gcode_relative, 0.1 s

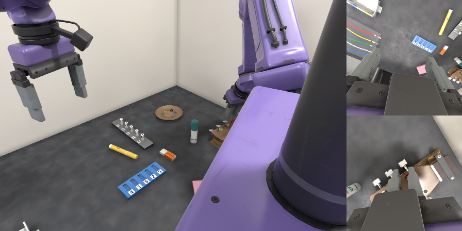R 246 -613 84, 26 -26 -93, -70 -72 0, 18. L 482 -93 333, 0 0 -100, 0 -100 0, 94. Base. Camera 90 146 560, 40 -73 -55, -88 -48 0

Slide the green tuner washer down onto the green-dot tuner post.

T1 G91 G1 X12.9 Y1.8 Z3.6 A0.2 B1.8 C3.7 S11.2
